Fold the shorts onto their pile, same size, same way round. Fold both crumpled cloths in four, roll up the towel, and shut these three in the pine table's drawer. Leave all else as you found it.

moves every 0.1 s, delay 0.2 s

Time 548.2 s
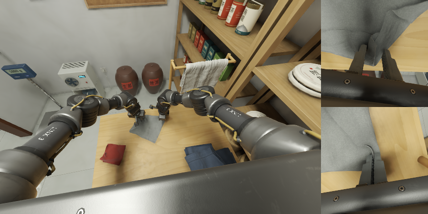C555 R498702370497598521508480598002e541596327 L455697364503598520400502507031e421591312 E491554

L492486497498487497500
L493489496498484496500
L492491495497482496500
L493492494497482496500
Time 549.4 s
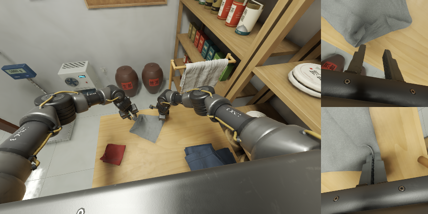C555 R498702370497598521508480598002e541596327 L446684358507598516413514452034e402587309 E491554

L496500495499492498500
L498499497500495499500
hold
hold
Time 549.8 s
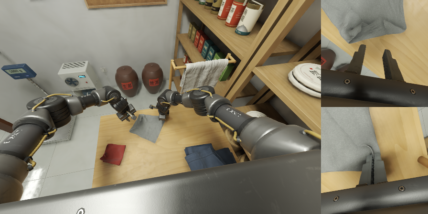C555 R498702370497598521508480598002e541596327 L444683355509598515423517439034e397588307 E491554

hold
L502500498499498500500
L503500496499495500500
L506500494499492499500
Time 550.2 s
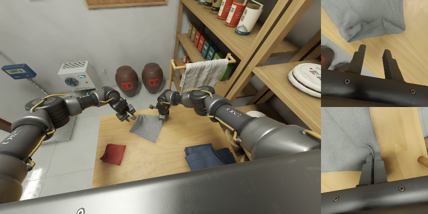C555 R498702370497598521508480598002e541596327 L443683355509598515424517437034e397588306 E491554

L507500492499489499500
L510500489498485499500
L512500487497482499500e505504500
L513500487497481498500
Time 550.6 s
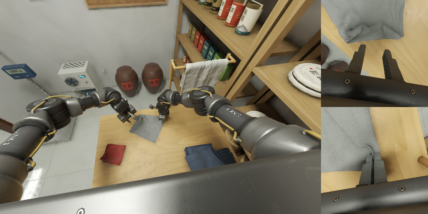C555 R498702370497598521508480598002e541596327 L445683353508599515432517429034e397590306 E491554

L513499487498481498500
L513500487498480498500
L513500487497480499500
L513500487497480499500
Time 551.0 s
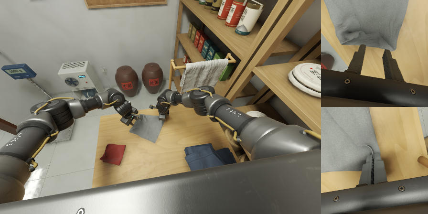C555 R498702370497598521508480598002e541596327 L450683348507599514452515414034e398592306 E491554

L513500488497481499500
L513500488498481498500
L513500489498481498500
L513500489498481498500
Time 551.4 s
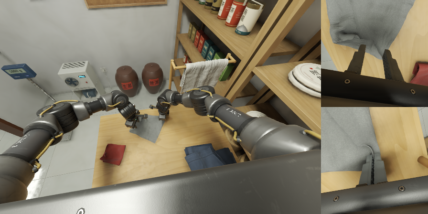C555 R498702370497598521508480598002e541596327 L455683343505599512476512404034e401595305 E491554

L513500489497480498497
L513500490497480498497e510502502
L513500491497481499500e510497505
L513500491498481499500e511494507
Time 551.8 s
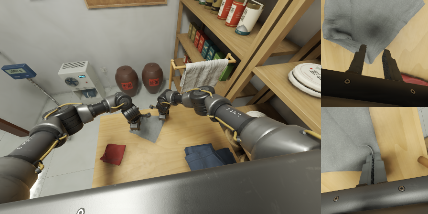C555 R498702370497598521508480598002e541596327 L460683339505599510502510401031e404599304 E491554

L513500490498480500500e512494507
L513501490498480500500e514494507
L514502490497481500500e516496506
L514503492498481500500e515499504
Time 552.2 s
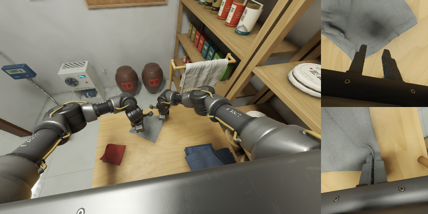C555 R498702370497598521508480598002e541596327 L465683335504600509528507404031e408597306 E491554

L515503492498480500500e516500504
L514505491498480500500e517499504
L514505492498480500500e517498504
L513506492498481500500e517501502
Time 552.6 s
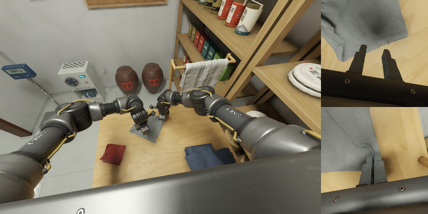C555 R498702370497598521508480598002e541596327 L470685332502600506551505414031e414596308 E491554

L514507492498481500500
L513508492497480500500
L513509493498480500500
L512509494498480500500
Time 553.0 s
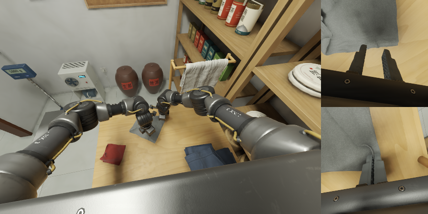C555 R498702370497598521508480598002e541596327 L475687329501600504571502430031e420597309 E491554

L512511494498481500500
L510512495498482500500
L509514495498484500500
L507518497499489500500
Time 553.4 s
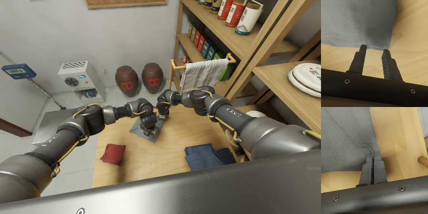C555 R498702370497598521508480598002e541596327 L480691327500600501587501451031e426601307 E491554

L505522498
L503521498
L502516499
L501509499
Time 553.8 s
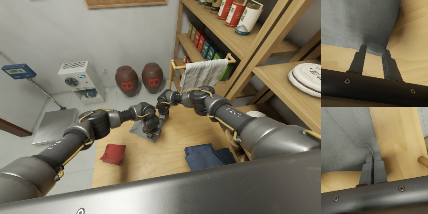C555 R498702370497598521508480598002e541596327 L482698326500600499593500462031e431605304 E491554

L501503500
hold
hold
hold
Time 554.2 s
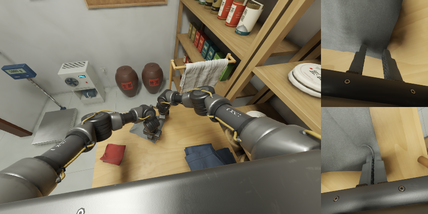C555 R498702370497598521508480598002e541596327 L483701326500600500592500462031e432607303 E491554

L500500500
L500502500
L500504500
L500505500
L500505500
L499505500
L499504500501499500500
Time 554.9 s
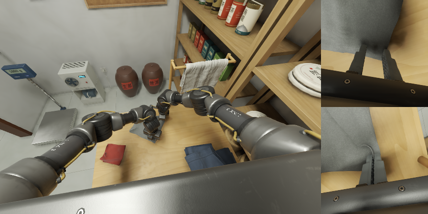C555 R498702370497598521508480598002e541596327 L483703326500600500592500462031e433607302 E491554

L499503500
hold
hold
hold
